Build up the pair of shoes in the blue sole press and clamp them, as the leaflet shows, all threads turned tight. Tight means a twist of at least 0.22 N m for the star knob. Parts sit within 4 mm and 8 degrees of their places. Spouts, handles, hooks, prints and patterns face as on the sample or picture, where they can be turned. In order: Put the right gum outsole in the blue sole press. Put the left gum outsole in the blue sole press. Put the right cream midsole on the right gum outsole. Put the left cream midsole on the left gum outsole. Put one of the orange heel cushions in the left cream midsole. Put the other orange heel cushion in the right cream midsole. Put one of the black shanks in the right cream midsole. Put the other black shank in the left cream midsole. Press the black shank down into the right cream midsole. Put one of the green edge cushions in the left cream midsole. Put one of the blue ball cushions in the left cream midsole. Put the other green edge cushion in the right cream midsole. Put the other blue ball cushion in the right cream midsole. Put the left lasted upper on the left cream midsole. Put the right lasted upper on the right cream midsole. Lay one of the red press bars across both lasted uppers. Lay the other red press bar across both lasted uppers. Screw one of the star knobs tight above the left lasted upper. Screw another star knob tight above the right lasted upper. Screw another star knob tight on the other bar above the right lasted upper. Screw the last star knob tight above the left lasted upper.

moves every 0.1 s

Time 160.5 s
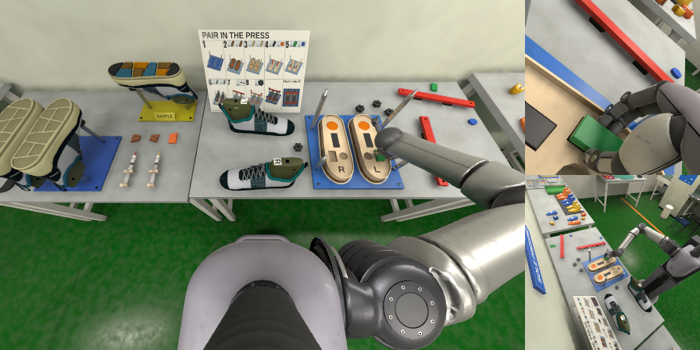C566 R617646335500597524600500497023t512519604i520555605m505555605r491536547e606566261 E500566

Rt500499500i500501500m500501500
R499500500t500498500i500502500m500502500
Rt500497500i500503500m500503500
R500498500m500503500
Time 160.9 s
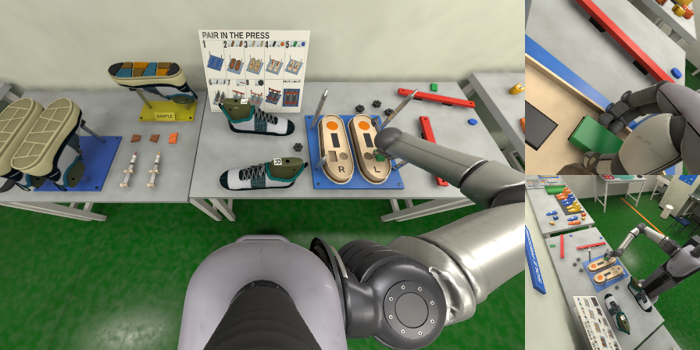C566 R617646336500597524600500497028t512516604i520557605m505557605r491536547e606566261 E500566

R500490500
R499479499499499500500t500502500m500503500
R499469499496492500500t500502500i500503500m500503500r500499502
R499464497493484499500r500499504
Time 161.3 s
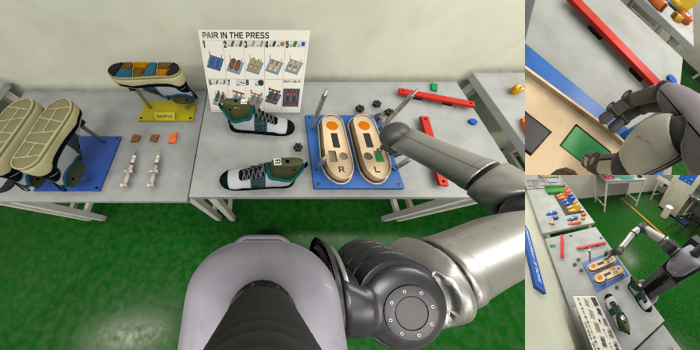C566 R617639335499598521600500501030t512517604i520560605m505561605r491536548e607565258 E500566

R499470495490479498500r500499504
R499478492490478498500r500499505
R498488494492484498500i500501500r500499504
Rr500499504
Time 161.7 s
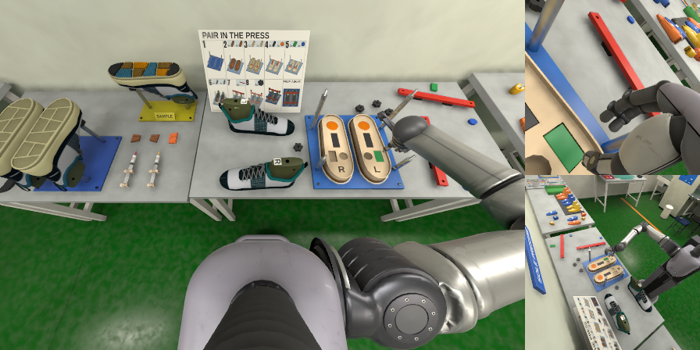C566 R616632333498599510597500524031t512517604i520561605m505561605r492534554e609567251 E500566

hold
hold
hold
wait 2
B502496500
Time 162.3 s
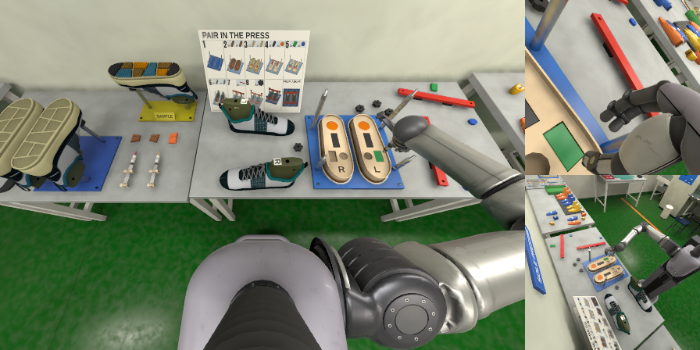C566 R616632333498600510597500525032t512517604i520562605m505561605r492534555e609567251 E500566

B505490500
B509483500
B512476500
B516469500
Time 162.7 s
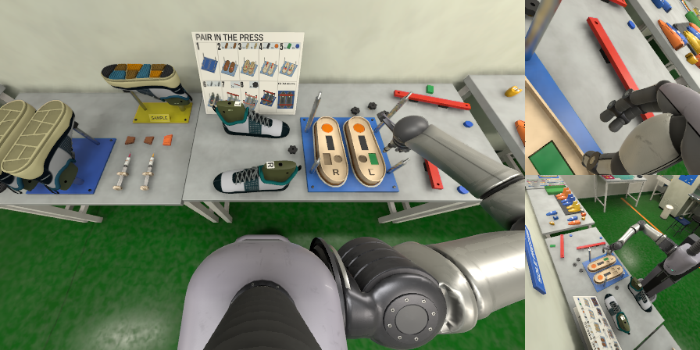C566 R617632333498599510597500525032t512517604i520562605m505561605r492534555e608567250 E500566

B519462499
B522456499
B524451499
R500500500 B526446500
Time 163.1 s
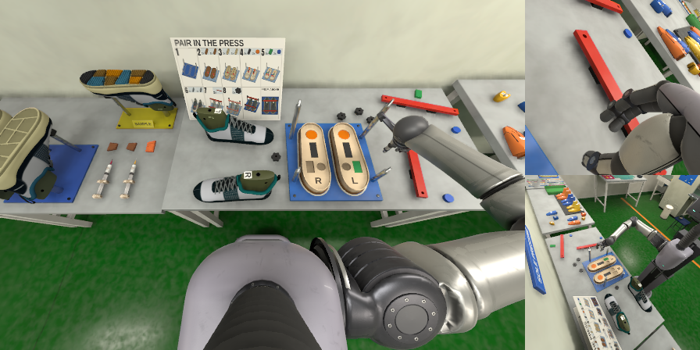C566 R616632333498599510597500525032t512517604i520562605m505561605r492534555e606567250 E500566

B528442500
B530439500
B532436499
B533434499
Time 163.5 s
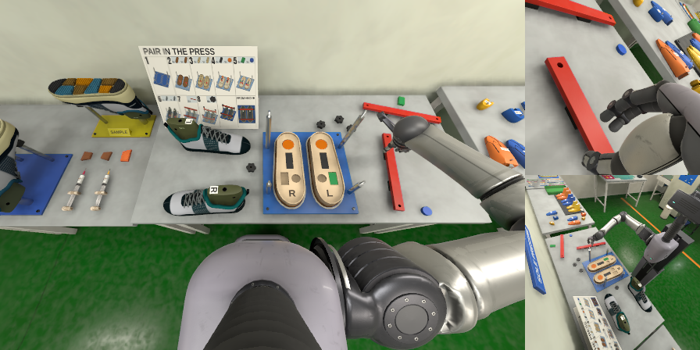C566 R616632333498599510597500525032t512517604i520562605m505561605r492534555e605567249 E500566

B533433499
B533433500
B533433500
B533435500
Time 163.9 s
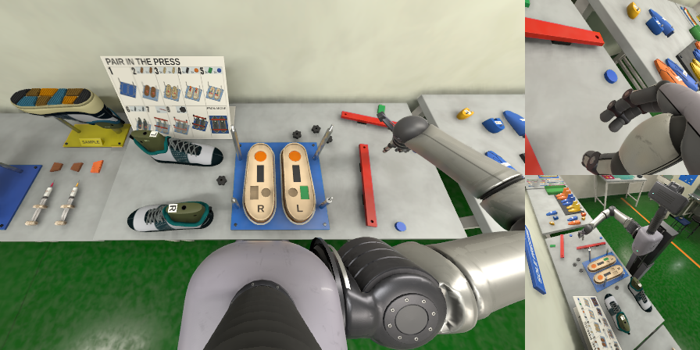C566 R616632333498599510597500525032t512517604i520562605m505561605r492534555e605567249 E500566

B532437499
B530440499
B528443499
B526448500
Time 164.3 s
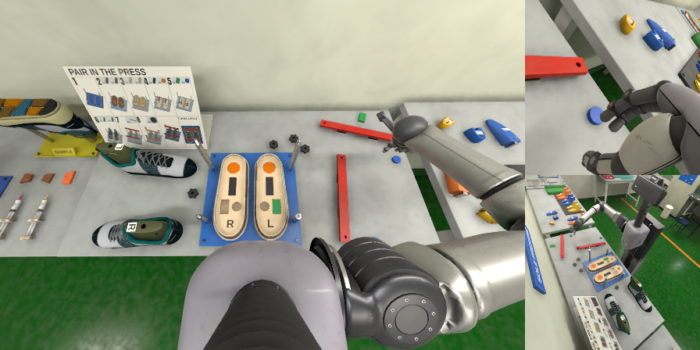C566 R616632333498600510597500525032t512517604i520562605m505561605r492534555e605567249 E500566

B523453500
B520458500
B517464499
B515471499
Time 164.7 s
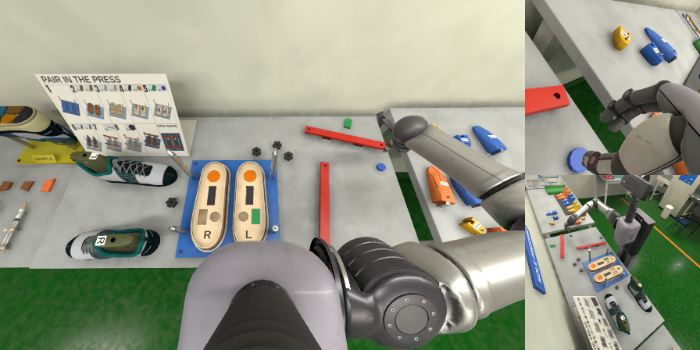C566 R616632333498600510597500525032t512517604i520562605m505561605r492534555e606567250 E500566

B511478500
B508485500
B504492500
hold
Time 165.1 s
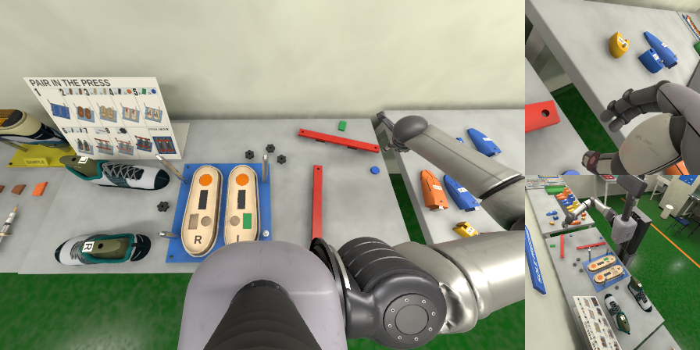C566 R616632333498600510597500525032t512517604i520562605m505561605r492534555e608567251 E500566

hold
hold
hold
hold
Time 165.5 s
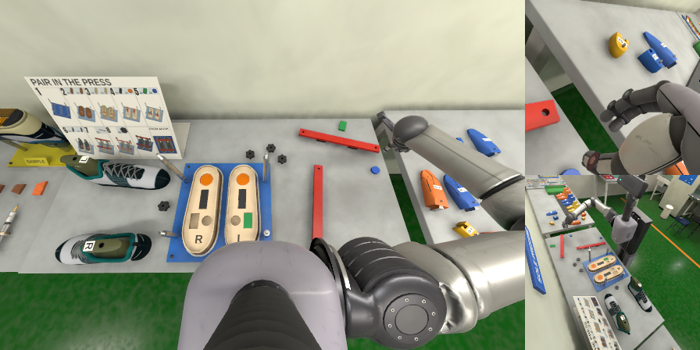C566 R616632333498599510597500525032t512517604i520562605m505561605r492534555e609567251 E500566

hold
hold
R498500498500499500500t500499500i500501500m500501500
R497503490497493499500t500490500i500509500m500510500
R496509482494486498500t500485500i500514500m500515500
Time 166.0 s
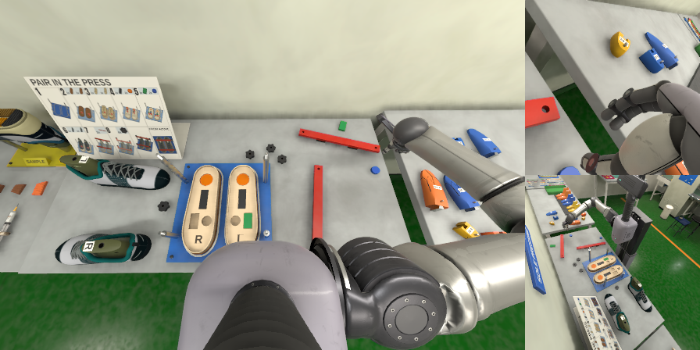C566 R616633331498600508596500529041t512513604i520567606m505567605r492534555e609567250 E500566

R495521477493482497500
R495530478493483497500
R495527484495488498500
Ri500501500
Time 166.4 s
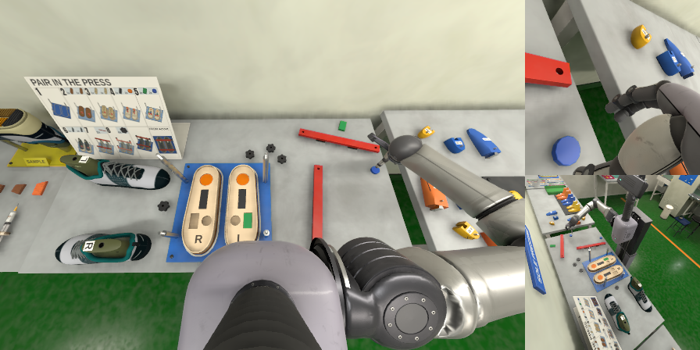C566 R614641324500600500589500546061t512503604i520576605m505576605r492534555e609571244 E500566

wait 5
R500499501
hold
hold
hold
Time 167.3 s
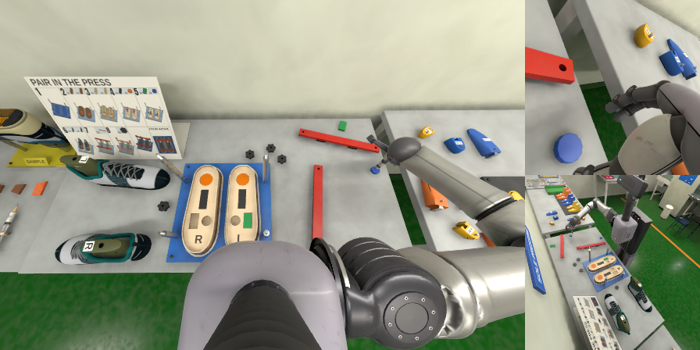C566 R615642324500600500589500546061t512502604i520576605m505576605r492534555e609571243 E500566

R499513500500502500500t500505500i500496500m500496500
R498526500500503500500t500506500m500495500
R498533500500503500500t500506500i500496500m500495500
R499530500t500505500i500495500m500495500
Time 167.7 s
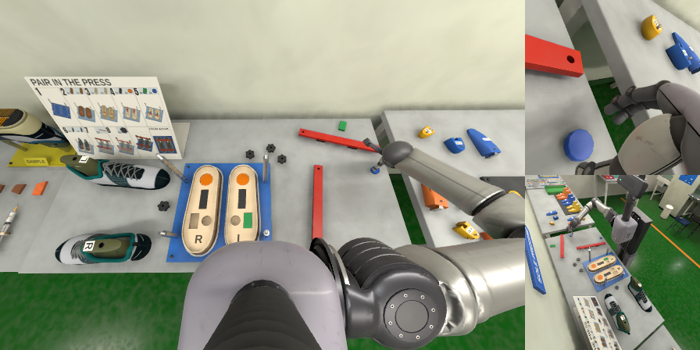C566 R614649324500600500590500544052t512507604i520572605m505572605r492534555e609570248 E500566

R499523499t500505500i500495500m500495500
R499516499t500505500i500495500m500495500
R499509500t500504500i500495500m500495500
Rt500504500i500495500m500495500
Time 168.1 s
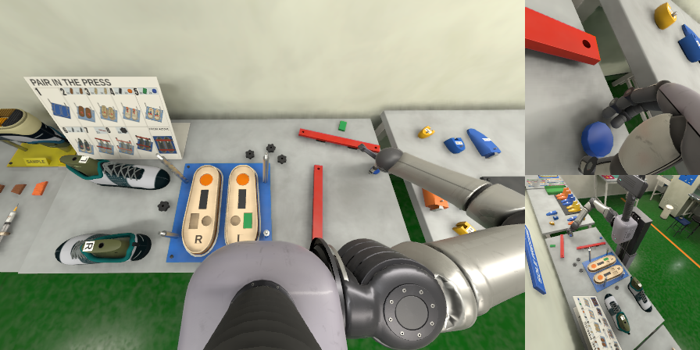C566 R614655324500600500590500544041t512513604i520566605m505566605r492534555e608569253 E500566

Rt500504500i500495500m500495500
Rt500504500i500495500m500496500
Rt500504500i500495500m500496500
Rt500504500i500495500m500496500
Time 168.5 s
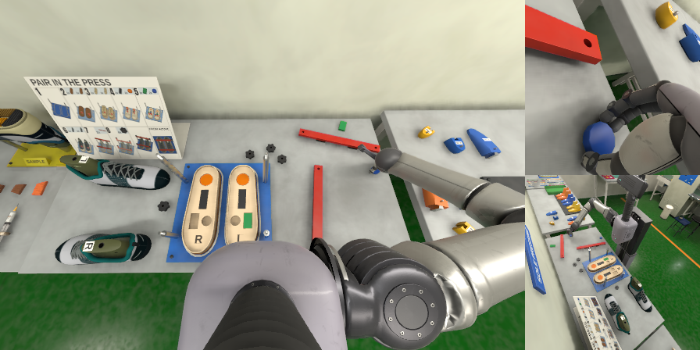C566 R614656324500600500590500544031t512517604i520560605m505561605r492534555e608569253 E500566

Rt500504500i500494500m500496500
R499498500t500499500i500497500m501500500
R499491500t501504499m500499499
R498483500t501509498i499497499m500497499r500500498
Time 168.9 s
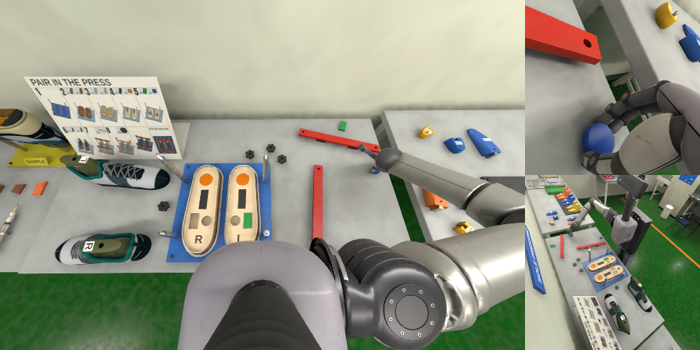C566 R614655324500600500590500544029t512517604i520557606m505559605r492534555e608569252 E500566

R497471501500496500500t501511498m500496499
R493462502500491500500t501507499m500497500r500500497
R487456506500483500500t500508499i500495499m500496499
R479456510500476500500r500500498
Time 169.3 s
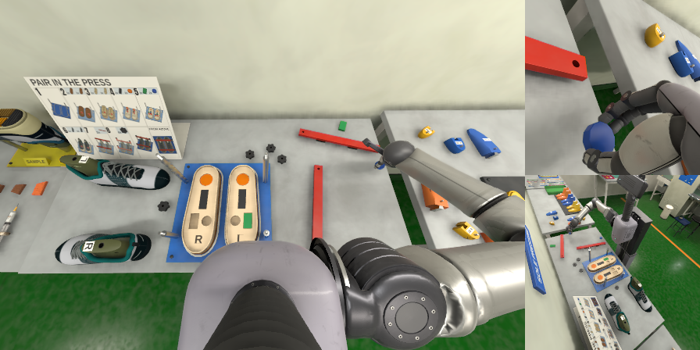C566 R613644325500600500586500552027t513519604i520558606m505559605r492534552e609571244 E500566

R473464514500471499500r500500498
R470474517501468499500i499495499r500500498
R471486517500469500500m500496499r500500498
R474494515500473500500t501509498r500500498
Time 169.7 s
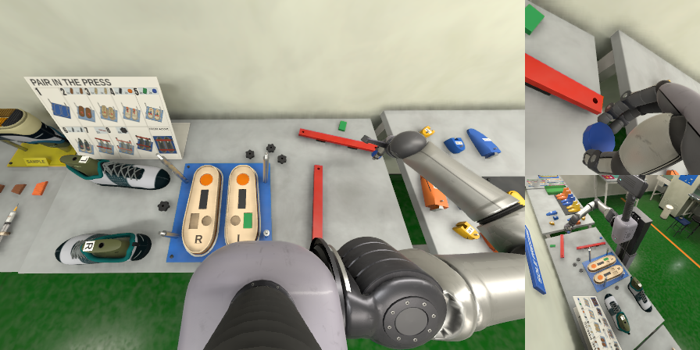C566 R603634331500600500562500578026t512519604i520557606m505558605r492534550e610573241 E500566

R482498509500482500500r500501498
Rr500501498
Rt501509498
R499500500m500495498r500501499
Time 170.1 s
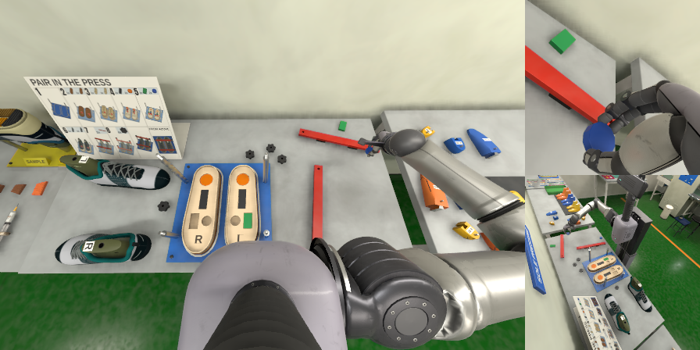C566 R599634333500600500549500587026t512519604i520557606m505558605r492535548e610572242 E500566

Rt501510498i499494498r500501499
hold
B498504500
Rt501511498 B495510500
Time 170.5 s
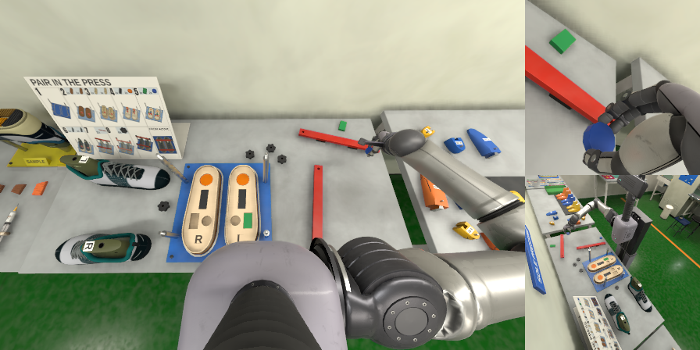C566 R599634333500600500549500587026t512519604i520557605m505558605r491536547e609572242 E500566

B490518500
B486526500
B482533500
B479539500
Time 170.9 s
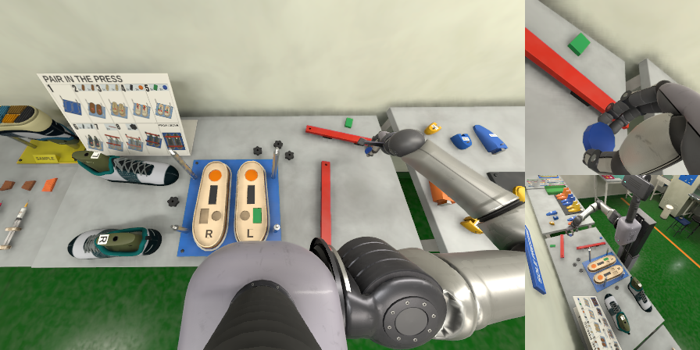C566 R599634333500600500549500587026t512519604i520557605m505558605r491536547e607572240 E500566

B476545500
B473550500
B471555501
B468558501
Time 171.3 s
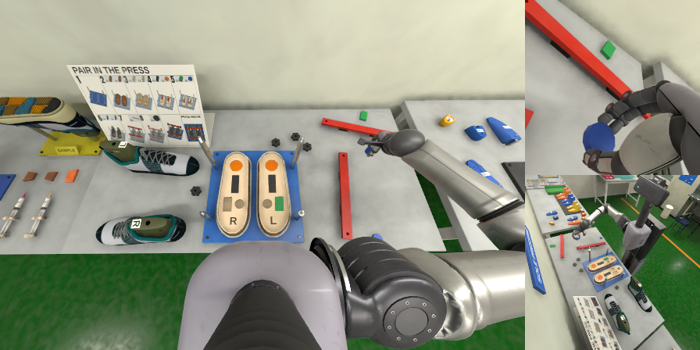C566 R599634333500600500549500587026t512519604i520557605m505558605r491536547e609572242 E500566

B467562500
B465564500
B465565500
B465565500
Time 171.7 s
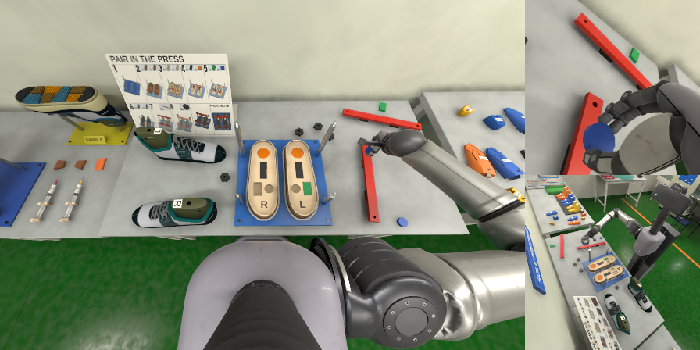C566 R599634333500600500549500587026t512519604i520557605m505558605r491536547e610572242 E500566

B465565500
B466564500
R499499500 B467562500
B469559500
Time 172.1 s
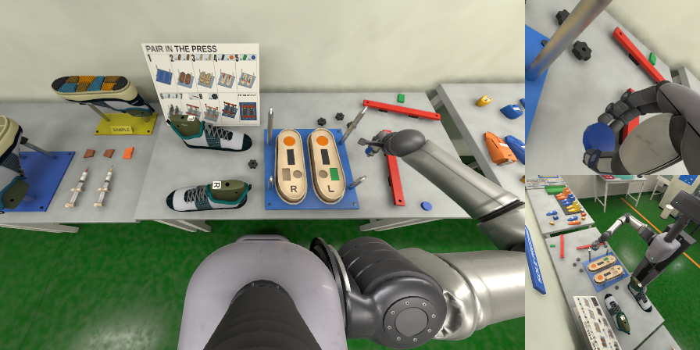C566 R599634333500600500549500587026t512519604i520557605m505558605r492536547e610572242 E500566

B470554501
B473549501
B476544500
B480539500
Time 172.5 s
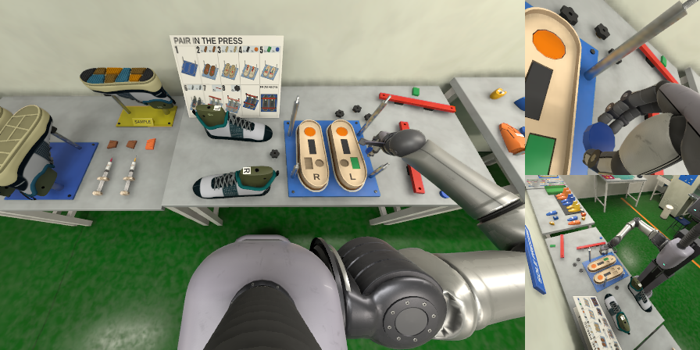C566 R600634333500600501549500587026t512519604i520557605m505558605r491536547e610572242 E500566

B483532500
B487524500
B491517500
B495510500
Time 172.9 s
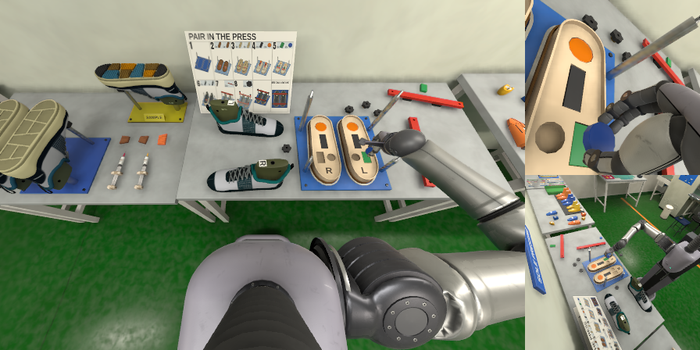C566 R600633333500600501549499587026t512519604i520557605m505558605r491536547e610572242 E500566

hold
hold
hold
hold
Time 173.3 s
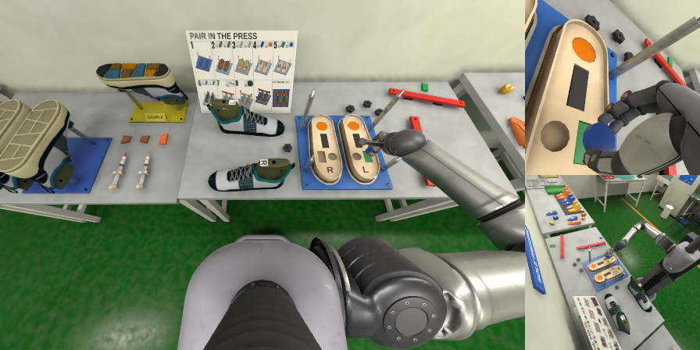C566 R599634333500600500549500587026t512519604i520557605m505558605r491536547e609572242 E500566

hold
R491503503500490500500
R486509507500481500500
R485521508500479500500
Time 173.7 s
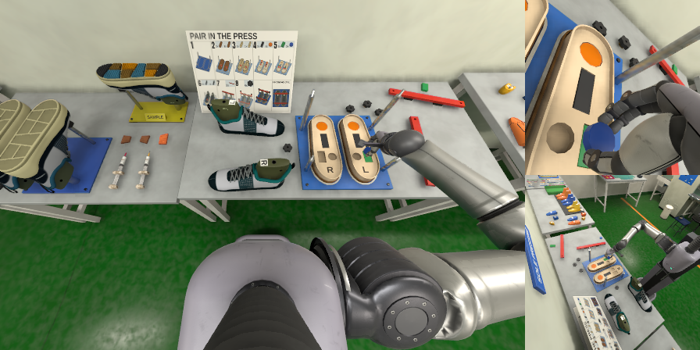C566 R597635334500600500541500591026t512519604i520557605m505558605r492536547e610572242 E500566

R488527506500483500500
R493523503500490500500
R496513501
hold
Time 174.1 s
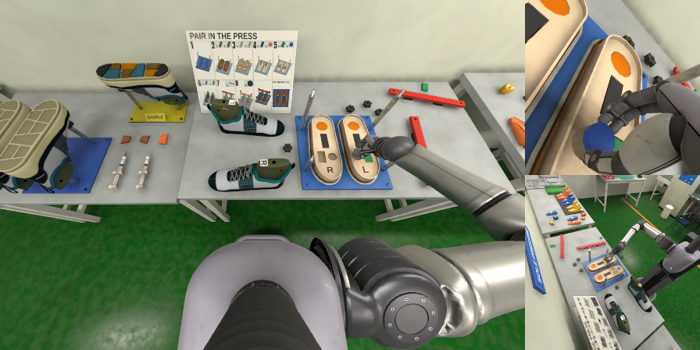C566 R594643335500600500527500596026t512519604i520557605m505558605r492536547e609570246 E500566

hold
hold
R499503500
R499506501
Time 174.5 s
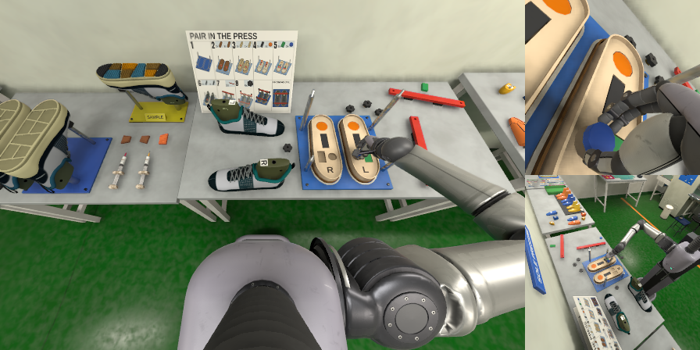C566 R594643336500600500526500596026t512519604i520557605m505558605r491536547e609570246 E500566

R500509500
R500508500
R500506500
hold
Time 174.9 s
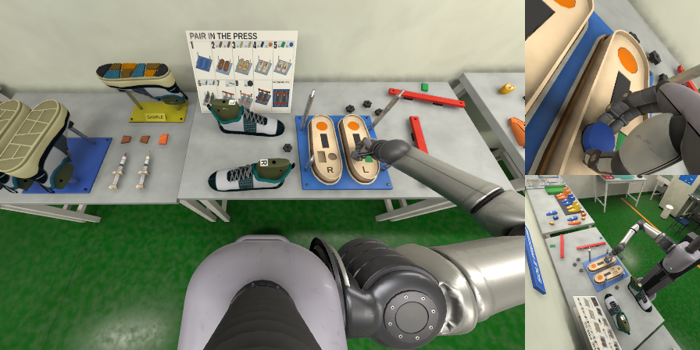C566 R595646336500600500527500596026t512519604i520557605m505558605r492536547e609569248 E500566

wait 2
Rt501509498i499496499m500497499
R498500500t500503500i500499500m500499500
Rt500499500i500501500m500501500
Rt500498500i500502500m500502500
R499500499t500497500i500503500m500503500
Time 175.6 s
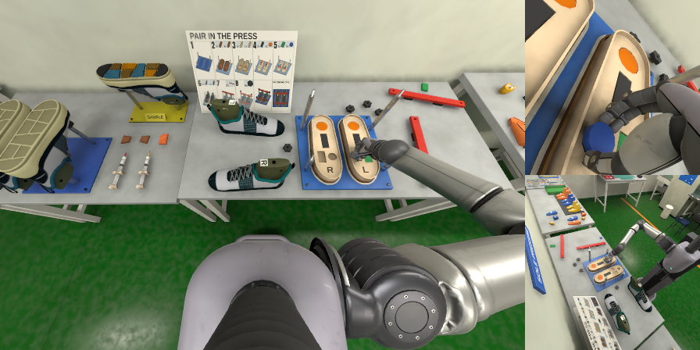C566 R594646336500600500527500596029t512518604i520558605m505560605r492536547e609569249 E500566

R499499499t500496500i500504500m500504500
R500492499t501487500i500513500m500512500r500499504
R500483501t501480499i500517500m500515500r500498505
R499471503t501486500r500498506
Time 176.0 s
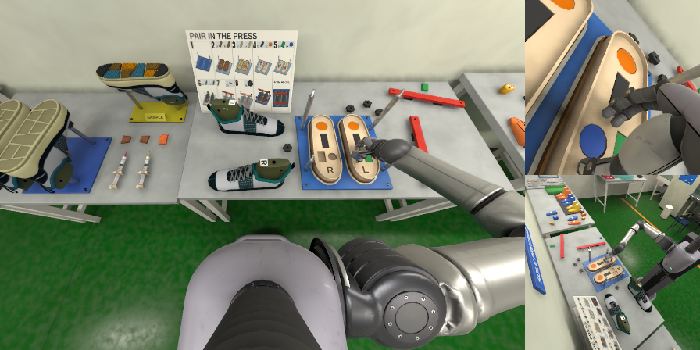C566 R594644336500600500527500596051t513507605i520571606m505571605r492535550e609570247 E500566

R499466505500501500500t500494500r500499504
R498473505r500500503
Rt500502500m500501500r500500502
hold
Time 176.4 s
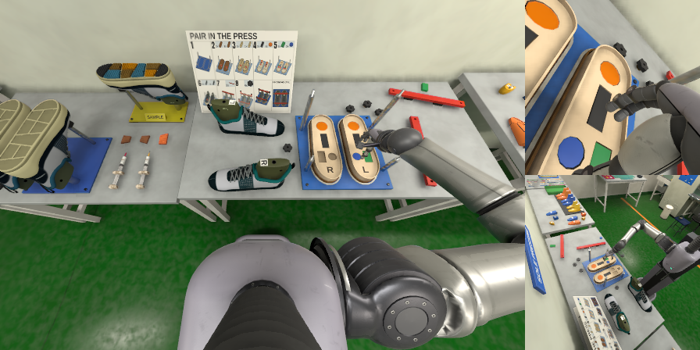C566 R594635337499600500527500596064t513500605i520577605m505577605r492534554e609570245 E500566

Rt500501500r500500501
hold
hold
B502496500
B506490500
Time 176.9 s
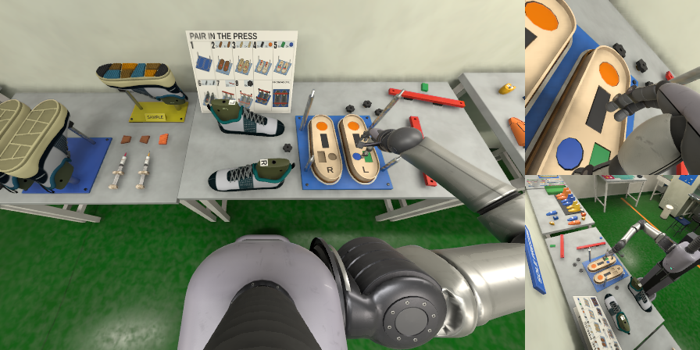C566 R594635337500600500527500596063t513501604i520577605m505577605r492534555e610570246 E500566

B510482500
B514475500
R501501501 B518467501
B521461501
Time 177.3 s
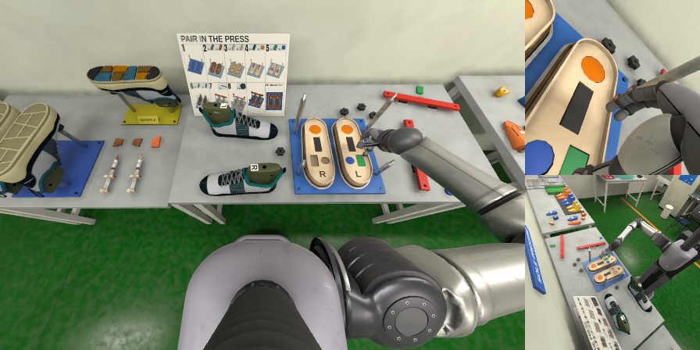C566 R595635337500600500527500596063t513501604i520577605m505577605r492534555e610570246 E500566

B524455501
B527450500
B530445501
B532442501
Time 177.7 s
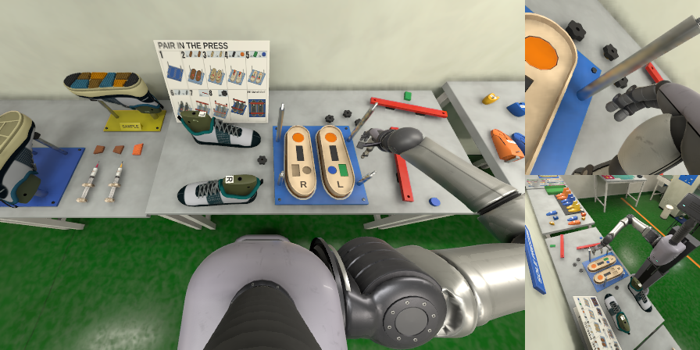C566 R595635337500600500527500596063t513501604i520577605m505577605r492534555e610570245 E500566

B534439501
B535437501
B536435501
B536435501
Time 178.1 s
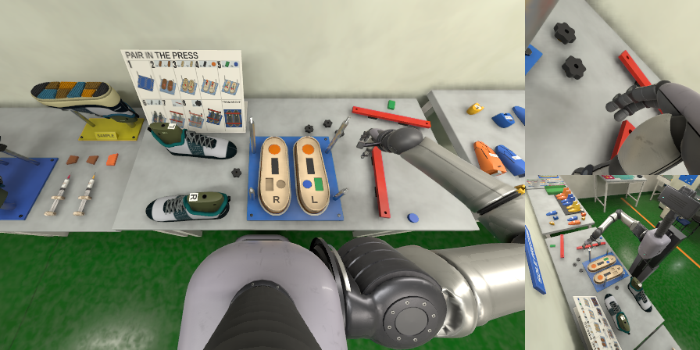C566 R594635337500600500527500596063t513501604i520577605m505577605r492534555e610570245 E500566

B535435501
B534436501
B534439501
B532442501
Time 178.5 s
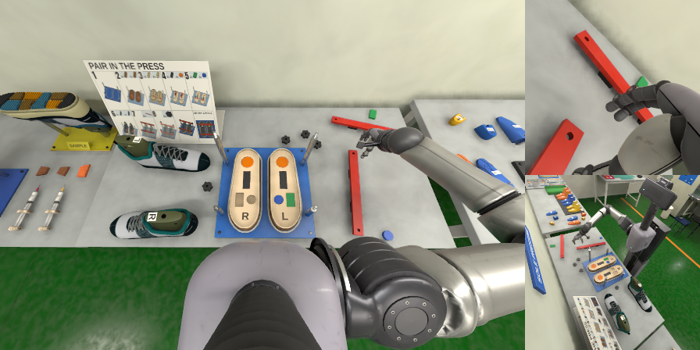C566 R594635337499600500527500596063t513501604i520577605m505577605r492534555e609570245 E500566

B530446501
B527451501
B524456500
B521462500
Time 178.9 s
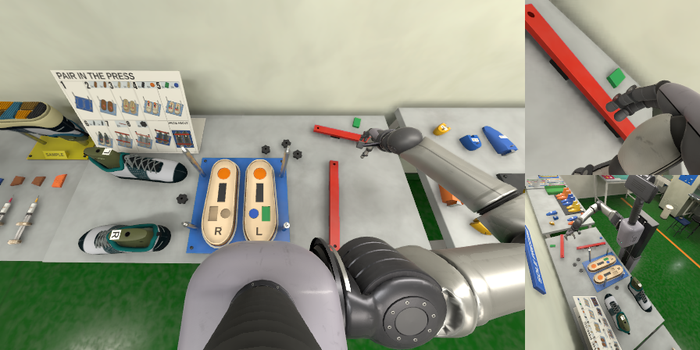C566 R594636337499600500527500596063t513501604i520577605m505577605r492534555e611570246 E500566

B517468500
B513476501
B509483501
B505491500
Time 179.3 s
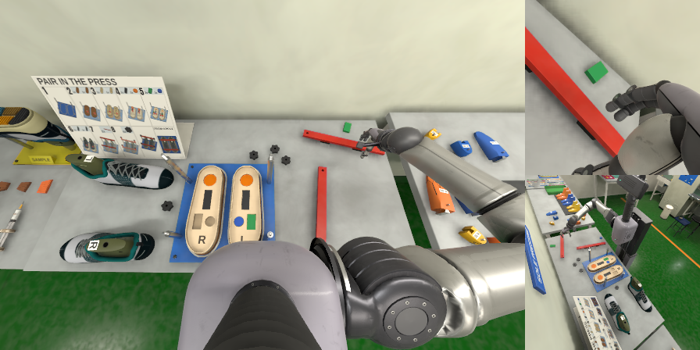C566 R594636337499600500527500596063t513501604i520577605m505577605r492534555e609570245 E500566

hold
hold
hold
hold
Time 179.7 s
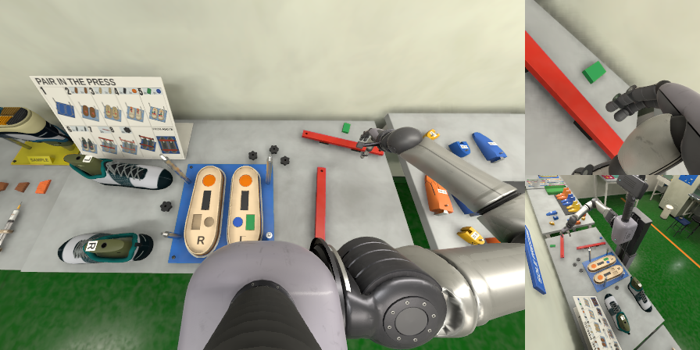C566 R594635337500600500527500596063t513501604i520577605m505577605r492534555e610570245 E500566

hold
R500500518500501500500
R501500535500503500500
R501501555500504500500
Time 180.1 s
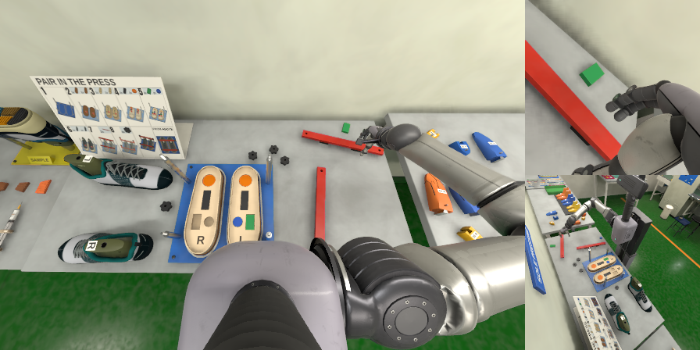C566 R595635342499600500528500596063t513501604i520577605m505577605r492534555e609567252 E500566

R502503564500505500500
R502505569500505499500
R502507568500505499500
R501512561501505499500e461510561
